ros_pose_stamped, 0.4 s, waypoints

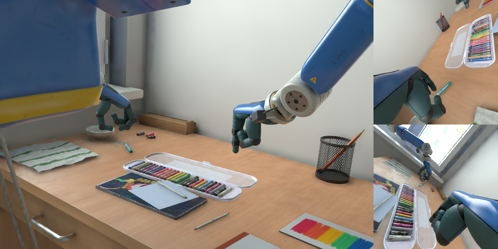R 482 -178 848, 10 29 -95, 46 83 31, 0, tips 21 44 80, 17 48 125, 6 44 74. L 504 206 800, 0 0 -100, -81 58 0, 6, tips 17 -31 105, 18 -61 106, 7 -43 73. Camera -283 -564 1110, 80 55 -25, 57 -82 6
right_pose: {position: {x: 0.4820, y: -0.1780, z: 0.8482}, orientation: {x: 0.242, y: 0.957, z: 0.157, w: 0.014}}
right_gripper: {position: 0.0000}
right_thumb: {thumb_x: 0.0208, thumb_y: 0.0440, thumb_z: 0.0802}
right_index: {index_x: 0.0172, index_y: 0.0479, index_z: 0.1246}
right_middle: {middle_x: 0.0063, middle_y: 0.0436, middle_z: 0.0742}
left_pose: {position: {x: 0.5038, y: 0.2062, z: 0.7998}, orientation: {x: -0.456, y: 0.890, z: 0.000, w: 0.002}}
left_gripper: {position: 0.0061}
left_thumb: {thumb_x: 0.0174, thumb_y: -0.0312, thumb_z: 0.1049}
left_index: {index_x: 0.0182, index_y: -0.0612, index_z: 0.1060}
left_middle: {middle_x: 0.0066, middle_y: -0.0434, middle_z: 0.0731}

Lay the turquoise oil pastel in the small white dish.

right_pose: {position: {x: 0.4819, y: -0.1782, z: 0.8482}, orientation: {x: 0.242, y: 0.957, z: 0.158, w: 0.014}}
right_thumb: {thumb_x: 0.0207, thumb_y: 0.0447, thumb_z: 0.0802}
right_index: {index_x: 0.0170, index_y: 0.0475, index_z: 0.1247}
right_middle: {middle_x: 0.0063, middle_y: 0.0434, middle_z: 0.0748}
left_pose: {position: {x: 0.5137, y: 0.2034, z: 0.7928}, orientation: {x: -0.454, y: 0.891, z: 0.000, w: 0.001}}
left_gripper: {position: 0.0102}
left_thumb: {thumb_x: 0.0175, thumb_y: -0.0291, thumb_z: 0.1064}
left_index: {index_x: 0.0173, index_y: -0.0647, index_z: 0.1072}
left_middle: {middle_x: 0.0065, middle_y: -0.0435, middle_z: 0.0744}
